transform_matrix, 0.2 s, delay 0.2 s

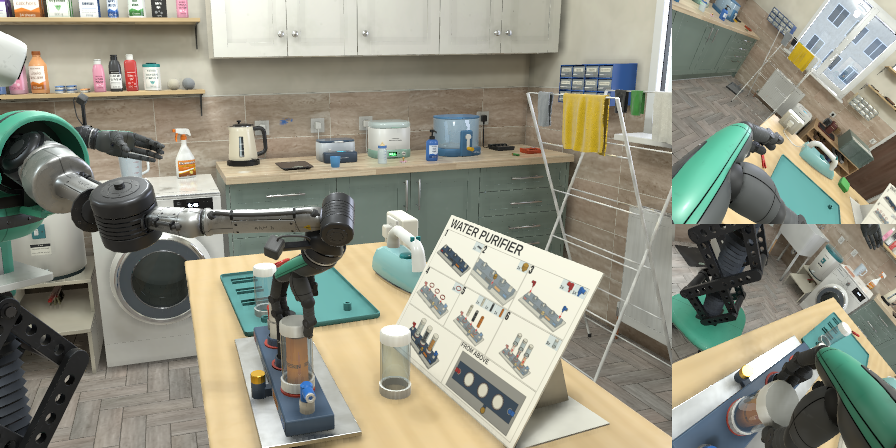R 159 -699 160, 2 0 -100, 28 96 0, 55, tips 15 11 124, 23 81 125, 6 81 126, -10 40 66, -21 38 59. L 495 95 366, 1 -96 -27, -100 -4 8, 96, tips 15 12 123, 21 -106 124, 4 -106 125, -13 -107 122, -28 -104 102. Base. Camera -580 -1316 570, 79 56 -24, 58 -82 -2
right matrix: -0.959 0.283 0.018 0.159 0.283 0.959 -0.001 -0.699 -0.017 0.004 -1.000 0.160; gripper: 0.055; thumb: 0.015 0.011 0.124; index: 0.023 0.081 0.125; middle: 0.006 0.081 0.126; ring: -0.010 0.040 0.066; little: -0.021 0.038 0.059
left matrix: 0.086 -0.996 0.013 0.495 -0.271 -0.036 -0.962 0.095 0.959 0.079 -0.273 0.366; gripper: 0.096; thumb: 0.015 0.012 0.123; index: 0.021 -0.106 0.124; middle: 0.004 -0.106 0.125; ring: -0.013 -0.107 0.122; little: -0.028 -0.104 0.102
base: 0.000 0.000 0.000

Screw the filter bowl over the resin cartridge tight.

right matrix: -0.895 0.446 0.013 0.159 0.446 0.895 0.001 -0.698 -0.011 0.007 -1.000 0.161; gripper: 0.048; thumb: 0.015 0.012 0.124; index: 0.023 0.074 0.125; middle: 0.006 0.074 0.126; little: -0.021 0.039 0.059
left matrix: 0.085 -0.996 0.013 0.495 -0.270 -0.035 -0.962 0.095 0.959 0.078 -0.272 0.366
